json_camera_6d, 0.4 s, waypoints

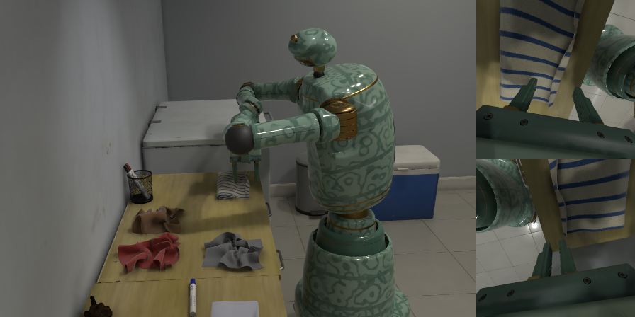R 55 6 2034, 3 94 33, -100 4 -3, 14. L 28 74 1871, 4 94 33, 100 -5 2, 63. Base. Camera 1482, -3 -94 -33
{"right": {"position": [0.055, 0.006, 2.034], "rotation": [0.037, 0.330, -0.943, -0.999, 0.040, -0.025], "gripper": 0.014}, "left": {"position": [0.028, 0.074, 1.871], "rotation": [-0.037, -0.325, 0.945, 0.998, -0.051, 0.021], "gripper": 0.063}, "base": [0.000, 0.000, 0.000]}

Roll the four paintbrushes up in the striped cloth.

{"right": {"position": [0.041, -0.022, 2.064], "rotation": [0.038, 0.332, -0.942, -0.999, 0.041, -0.025], "gripper": 0.014}, "left": {"position": [-0.022, 0.059, 1.893], "rotation": [-0.045, -0.328, 0.943, 0.998, -0.051, 0.030], "gripper": 0.085}, "base": [0.000, 0.000, 0.000]}
